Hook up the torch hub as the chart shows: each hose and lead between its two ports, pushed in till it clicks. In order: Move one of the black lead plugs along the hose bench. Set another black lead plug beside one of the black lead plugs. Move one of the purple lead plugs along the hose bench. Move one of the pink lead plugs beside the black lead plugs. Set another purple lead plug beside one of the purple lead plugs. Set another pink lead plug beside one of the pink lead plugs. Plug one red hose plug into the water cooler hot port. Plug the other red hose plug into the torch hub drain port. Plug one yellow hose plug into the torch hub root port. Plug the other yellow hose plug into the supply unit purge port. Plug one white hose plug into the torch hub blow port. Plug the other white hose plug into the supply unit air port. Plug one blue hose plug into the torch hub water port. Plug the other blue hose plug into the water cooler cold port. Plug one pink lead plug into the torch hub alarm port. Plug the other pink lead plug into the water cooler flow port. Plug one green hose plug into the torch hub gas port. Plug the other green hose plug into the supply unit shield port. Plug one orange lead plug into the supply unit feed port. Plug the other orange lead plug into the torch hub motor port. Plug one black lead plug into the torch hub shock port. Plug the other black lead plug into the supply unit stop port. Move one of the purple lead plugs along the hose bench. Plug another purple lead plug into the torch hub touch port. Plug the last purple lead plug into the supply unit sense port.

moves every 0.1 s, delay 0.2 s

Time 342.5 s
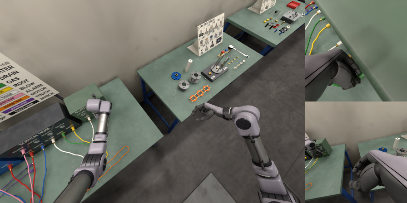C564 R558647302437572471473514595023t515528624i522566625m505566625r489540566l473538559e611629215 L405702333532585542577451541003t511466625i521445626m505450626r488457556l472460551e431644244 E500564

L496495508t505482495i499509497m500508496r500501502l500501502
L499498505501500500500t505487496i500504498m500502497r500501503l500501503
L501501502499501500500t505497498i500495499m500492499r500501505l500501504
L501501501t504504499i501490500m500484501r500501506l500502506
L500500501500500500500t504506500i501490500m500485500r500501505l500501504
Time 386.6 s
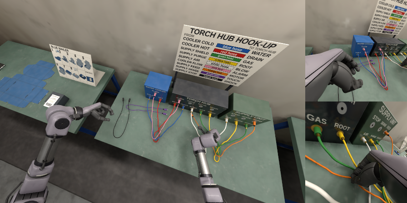C564 R600713290499600507592498539000t514540625i520548625m505550626r488541557l472539552e564651197 L437647303563572471473486405022t515472624i522434626m505434625r489460566l473462559e384630215 E500564

R502502484500504501500r500501499
R503502480499505500500
R503502478499505500500
R503502478500505500500
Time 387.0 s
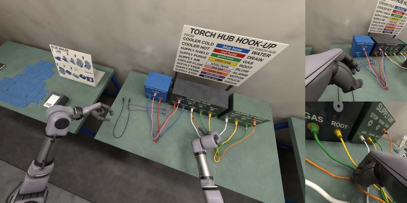C564 R601713285499600507594498534000t513540625i520544624m505550626r488543556l472540551e565650193 L437647303563572471473486405022t515472624i522434626m505434625r489460566l473462559e384630215 E500564

R503502477500505500500
R503502477500505500500
R503502477499505500500
R503502478499505500500m500481488
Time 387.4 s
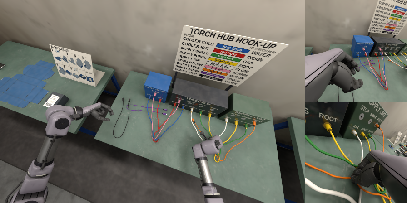C564 R602713277500600508596498528000t512540625i520545624m505550626r488543556l472540551e566649186 L437647303563572471473486405022t515472624i522434626m505434625r489460566l473462559e384630215 E500564

R503502480500504500500
R502502483500504500500
R501502487
R501502492
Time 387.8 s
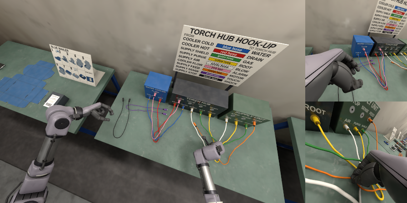C564 R603713269500600508597498523000t512540625i520545624m505550626r488543556l472540551e567647180 L437647303563572471473486405022t515472624i522434626m505434625r489460566l473462559e384630215 E500564

R501502495499501500500
hold
hold
R500500499500500500500
